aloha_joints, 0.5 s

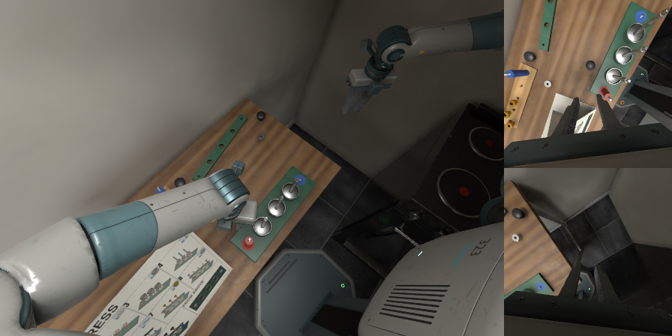R joints 100 77 -116 119 -96 74 -102, 459 -454 178, 0 0 -100, -58 -82 0, 32. L joints 106 26 -127 126 -96 58 -134, 456 121 175, 0 0 -100, -78 -63 0, 42. Torso joints 893. Base. Camera 333 211 876, 26 -33 -91, -70 -72 6
[1.850, 0.462, -2.221, 2.208, -1.679, 1.005, -2.339, 0.33, 1.737, 1.336, -2.031, 2.081, -1.683, 1.292, -1.778, 0.25, 0.893, 0.000, 0.000, 0.000]

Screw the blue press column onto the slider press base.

[1.821, 0.504, -2.208, 1.797, -1.452, 1.028, -2.196, 0.34, 1.737, 1.337, -2.031, 2.081, -1.683, 1.292, -1.778, 0.25, 0.893, 0.000, 0.000, 0.000]
